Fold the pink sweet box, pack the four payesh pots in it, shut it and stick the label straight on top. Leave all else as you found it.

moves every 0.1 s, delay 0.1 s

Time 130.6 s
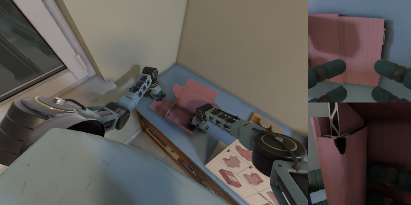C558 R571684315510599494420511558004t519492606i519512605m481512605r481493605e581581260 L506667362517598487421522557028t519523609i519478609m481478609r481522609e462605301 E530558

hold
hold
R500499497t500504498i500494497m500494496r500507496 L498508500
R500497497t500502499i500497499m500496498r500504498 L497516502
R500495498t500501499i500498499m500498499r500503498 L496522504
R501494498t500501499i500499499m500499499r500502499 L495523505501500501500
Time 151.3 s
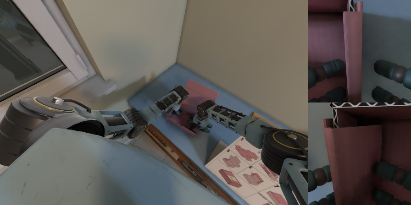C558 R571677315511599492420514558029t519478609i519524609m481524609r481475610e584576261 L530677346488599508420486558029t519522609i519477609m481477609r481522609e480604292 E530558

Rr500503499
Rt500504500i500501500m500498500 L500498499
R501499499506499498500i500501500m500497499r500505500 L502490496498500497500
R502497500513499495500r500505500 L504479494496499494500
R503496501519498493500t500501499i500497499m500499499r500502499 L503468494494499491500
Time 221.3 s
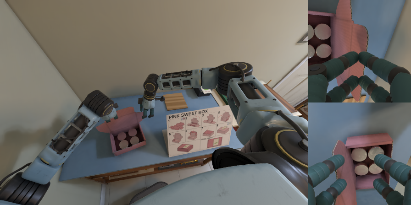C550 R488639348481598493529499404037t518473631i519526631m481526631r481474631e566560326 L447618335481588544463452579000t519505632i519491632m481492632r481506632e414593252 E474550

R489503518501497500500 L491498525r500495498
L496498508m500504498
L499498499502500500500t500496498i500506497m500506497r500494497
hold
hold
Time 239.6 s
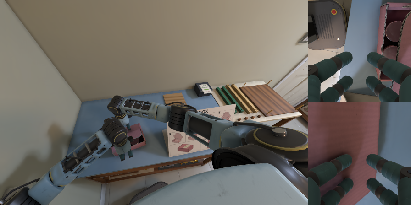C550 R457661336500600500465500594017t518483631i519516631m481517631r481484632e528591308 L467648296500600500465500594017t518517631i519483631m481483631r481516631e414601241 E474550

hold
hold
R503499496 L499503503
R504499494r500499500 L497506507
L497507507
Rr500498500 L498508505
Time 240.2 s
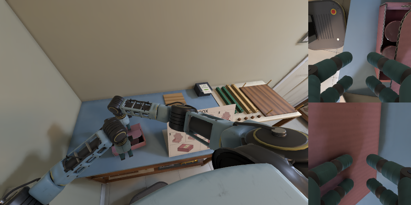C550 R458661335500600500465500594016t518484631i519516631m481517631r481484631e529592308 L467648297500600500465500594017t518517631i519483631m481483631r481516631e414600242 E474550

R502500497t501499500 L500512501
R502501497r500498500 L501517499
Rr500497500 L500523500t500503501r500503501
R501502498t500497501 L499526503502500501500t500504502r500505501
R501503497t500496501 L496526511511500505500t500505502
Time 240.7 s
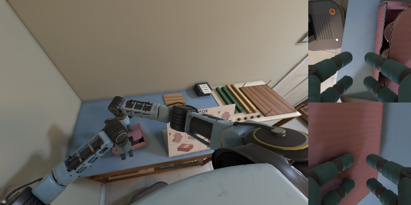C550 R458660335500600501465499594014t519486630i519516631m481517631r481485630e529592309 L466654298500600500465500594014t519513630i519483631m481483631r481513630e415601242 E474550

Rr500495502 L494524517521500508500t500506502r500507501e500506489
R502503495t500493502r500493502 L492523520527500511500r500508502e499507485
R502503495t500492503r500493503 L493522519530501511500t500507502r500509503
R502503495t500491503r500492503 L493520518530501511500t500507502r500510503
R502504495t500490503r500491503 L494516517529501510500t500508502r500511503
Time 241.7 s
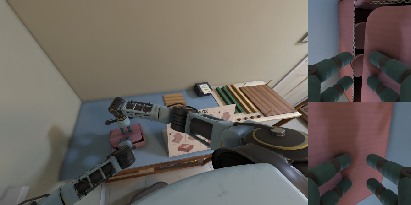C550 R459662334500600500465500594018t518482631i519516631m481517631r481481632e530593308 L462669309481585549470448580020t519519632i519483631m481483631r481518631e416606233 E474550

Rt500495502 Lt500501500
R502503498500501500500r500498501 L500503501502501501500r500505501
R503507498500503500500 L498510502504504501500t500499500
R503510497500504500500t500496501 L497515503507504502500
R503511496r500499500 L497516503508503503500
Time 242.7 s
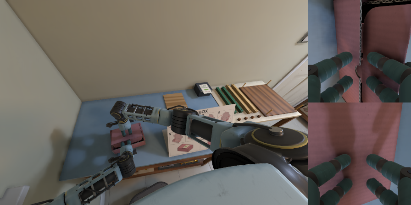C550 R459666332500600500469500595019t519481631i519516631m481517631r481482632e530595307 L461676310480577561476436573017t519517631i519483631m481483631r481517631e417608231 E474550

Rt500499501 L500500500
Rr500500499
L500499501
R502503499t500499500
R502506498 L500501500502500501500t500501501
R502510497 L500502498503501501500
R502513497r500500501 L502503494503501501500r500506501
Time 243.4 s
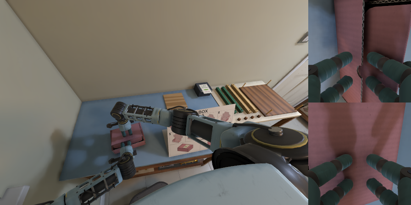C550 R460667332499600500469500595017t519483631i519516631m481517631r481483631e530595307 L461676310480575562477434572017t519517631i519483631m481483631r481516631e417608230 E474550

R502514496 L503500489
R502516495 L506494479498500500500
R502517495500501500500 L509489471495499499500
R502515496 L508490475t500500499r500498499
R502513497 L505494484497500499500r500496499
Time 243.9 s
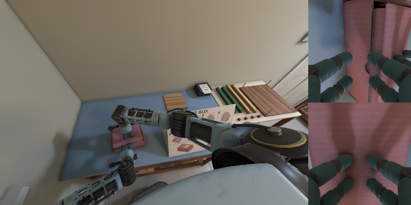C550 R460673330500600500469500595017t519483631i519516631m481517631r481484631e530596304 L463676304480575563478434571018t519517632i519483631m481483631r481521632e416608227 E474550

R501510498
R501508498
R501507498t500501500m500499500 Lr500498500
Ri500501500
R501506498
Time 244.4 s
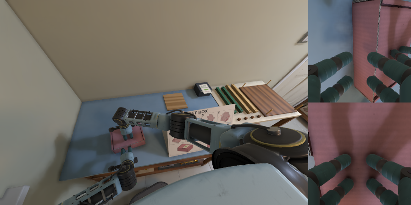C550 R460676330499600501470499595018t519482631i519516631m481517631r481484631e528597304 L464674300480577561477436573018t519517631i519483631m481483631r481518631e415608226 E474550

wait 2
Rr500499500
Ri500502501
Rt500501500 L501499501
Rm500500501
hold
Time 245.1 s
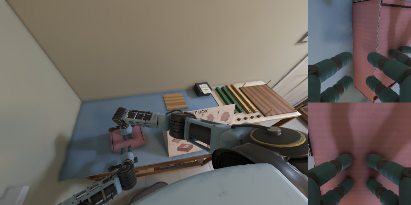C550 R460676330500600501470499595017t519483631i519516631m481517631r481483631e528597304 L464674300480577561477436573018t519517631i519483631m481483631r481517631e415608226 E474550

L500500500
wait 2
R501483499t500490499i500514501m500511501r500490500 L495481493490499497500
R502461501501500500500t500488499i500516501m500513501e517494515 L491462486481499494500
R504441509505499502500t500490500i500512501e526490522 L488446481473500491500
R508435517511499504500t500497501i500503500m500504500e531488524 L489440478470501490500
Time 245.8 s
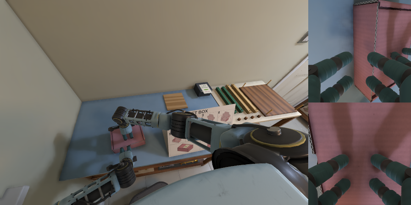C550 R460674330500600501470499595027t519479631i519522631m481521631r481479631e530597305 L463671299481580557475440576018t519517631i519483631m481483631r481517631e412607226 E474550

R513438527518498507500i500498500e535488522 L489438476469501490500
R515443536524498509500t500501500i500497499m500498499e538487520 L491441477470501491500
R517447542527498510500 L493457483478501493500
R517449545529498511500 L497476490487501496500
R518449546530498511500 L499490496
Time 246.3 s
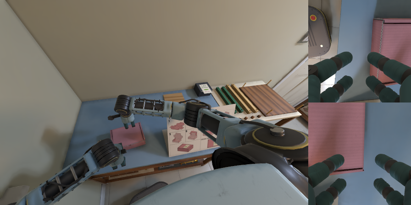C550 R464647342490596525469473591038t519473631i519527631m481527631r481473631e545592314 L459647289494598518470481593018t519517631i519483631m481483631r481517631e404600230 E474550

R518449546530498511500
R518450546531498511500
R517450546531498511500
R517450546531497511500
R516452544529497511500
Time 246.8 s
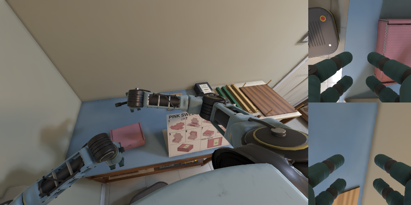C550 R471627362475575561474434570037t519473631i519526631m481526631r481473631e560587317 L458645288496599513470486594018t519517631i519483631m481483631r481517631e404599231 E474550

R512465532522498508500e521490501
hold
hold
hold
hold
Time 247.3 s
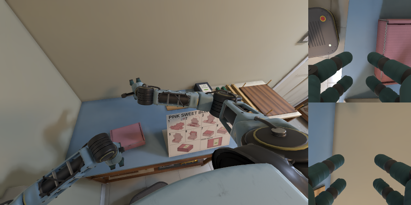C550 R475614374467553578480415549037t519473631i519526631m481526631r481473631e568584317 L458645288496599513470486594018t519517631i519483631m481483631r481517631e404599230 E474550

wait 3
L500500498
hold
R500499499
hold
hold
B499498500
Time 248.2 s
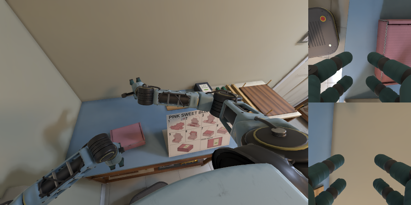C550 R475614374467553578480415549037t519473631i519526631m481526631r481473631e568584317 L458645288496599513470486594018t519517631i519483631m481483631r481517631e404599230 E474550

B498493500
B496485500
B494477500
B491470500
B489463500
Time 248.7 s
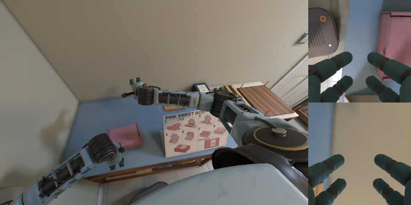C550 R476614374467553578480415549037t519473631i519526631m481526631r481473631e569584317 L459645288496599514470486594018t519517631i519483631m481483631r481517631e404599230 E474550

B487457500
B486452500
B485447500
B483443500
B482439500
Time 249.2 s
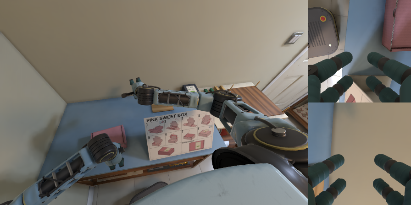C550 R475614374467553578480415549037t519473631i519526631m481526631r481473631e566584317 L458645288496599514470486594018t519517631i519483631m481483631r481517631e401599230 E474550

B482437500
B482436500
B481436500
B481437500
B482438500
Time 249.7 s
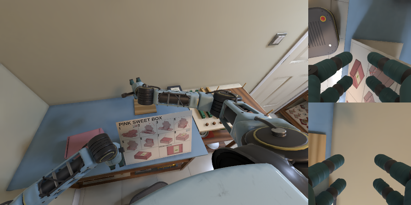C550 R475614374467553578480415549037t519473631i519526631m481526631r481473631e565584316 L458645288496599513470486594018t519517631i519483631m481483631r481517631e400599230 E474550

B483441500
B484444500
B485449500
B487454500
B488460500
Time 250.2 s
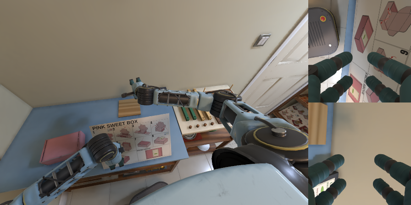C550 R475614374467553578480415549037t519473631i519526631m481526631r481473631e565584316 L458645288495599513470486594018t519517631i519483631m481483631r481517631e400599230 E474550

B490466500
B492473500
B494481500
B497488500
hold
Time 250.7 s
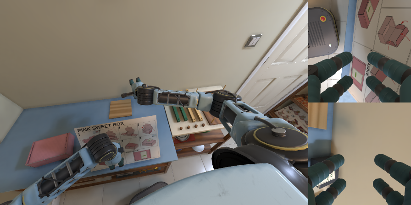C550 R474614374467553578480415549037t519473631i519526631m481526631r481473631e566584317 L457645288495599513470486594018t519517631i519483631m481483631r481517631e402599230 E474550

hold
hold
hold
hold
hold
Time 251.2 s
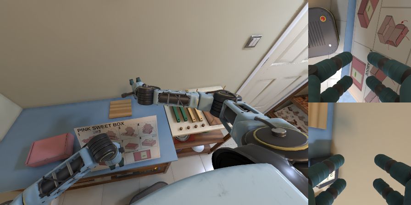C550 R475614374467553578480415549037t519473631i519526631m481526631r481473631e569584317 L458645288496599513470486594018t519517631i519483631m481483631r481517631e404599230 E474550

hold
L500500499
hold
hold
hold
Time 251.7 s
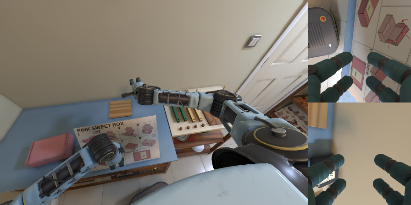C550 R475614374467553578480415549037t519473631i519526631m481526631r481473631e568584317 L458645288496599513470486594018t519517631i519483631m481483631r481517631e404599230 E474550

hold
R501500499 L501500499
R500505499e499506500 L500506499e500506501
R500514499e499515500 L500514499e500514501
R500523499e499523500 L500523499e500522500
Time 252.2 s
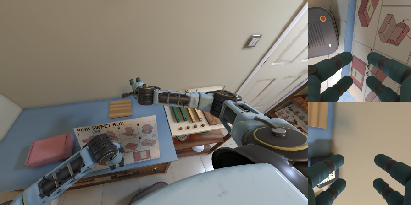C550 R475614374467553578480415549037t519473631i519526631m481526631r481473631e568583317 L458645288496599513470486594018t519517631i519483631m481483631r481517631e404599230 E474550

R500528499e499527500 L500528499e500526500
R500528499e499528500 L500528499e500528500
R500523498e499525501 L500523499e500526501
Re499517501 L500514499
hold
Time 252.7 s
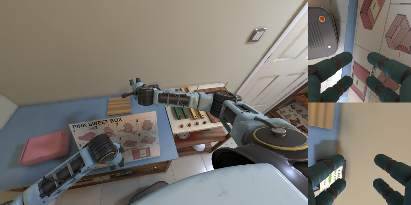C550 R475615374467553578480415549037t519473631i519526631m481526631r481473631e568583317 L458645288496599513470486594018t519517631i519483631m481483631r481517631e404598230 E474550

hold
hold
hold
R520503516502501501500
R539506532504503501500
R555508545506504502500
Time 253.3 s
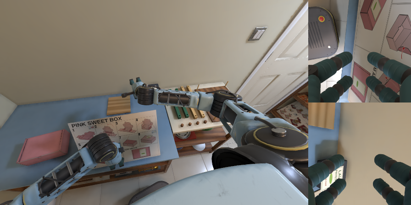C550 R476614375467552579480415549037t519473631i519526631m481526631r481473631e569583317 L458645288496599513470486594018t519517631i519483631m481483631r481517631e404599230 E474550

R561510548506504502500e535488492
R561514548506504502500e530490491
R557523544506504502500e522495491
R543541533505503502500
R527559519504502501500
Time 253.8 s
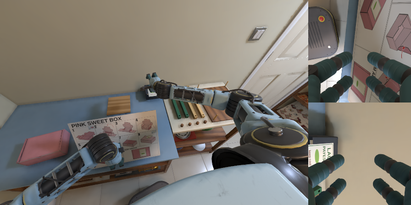C550 R499619395471545584485411543037t519473631i519526631m481526631r481473631e582580313 L458645288496599513470486594018t519517631i519483631m481483631r481517631e403599230 E474550

R511571506502502500500
R500574497501504500500
R493566493500506500500e464534490
R490557492500508500500e461529491
R489548493500510500500
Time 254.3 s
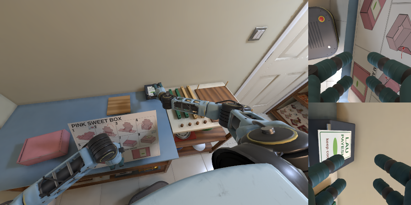C550 R506643400473542587488409540037t519473631i519526631m481526631r481473631e575592309 L458645288496599513470486594018t519517631i519483631m481483631r481517631e404599230 E474550

R489543494500511500500
R491530495500509500500
hold
R497505497
hold
